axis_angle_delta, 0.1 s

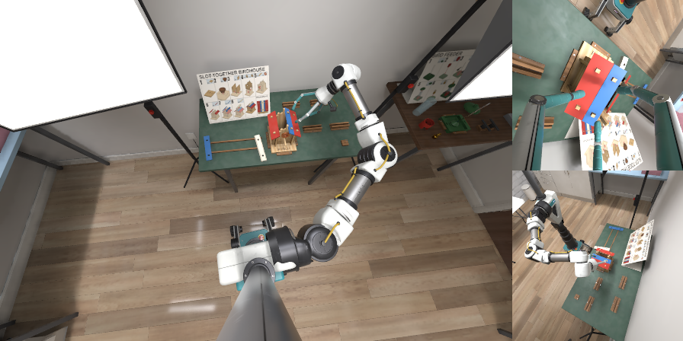R 659 -380 208, 6 54 -84, 11 83 55, 77, tips 0 -35 200, 43 25 199, -43 25 199. Base. Camera 100 -23 997, 35 -7 -93, -21 -98 -1

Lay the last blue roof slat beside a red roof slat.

position: 0.1 6.7 1.7; rotation: -0.97 -0.02 0.24 4.2; gripper: 6.4; thumb: 0.0 0.0 0.0; index: -1.0 -0.6 0.0; middle: 1.0 -0.6 0.0
base: 0.0 0.0 0.0
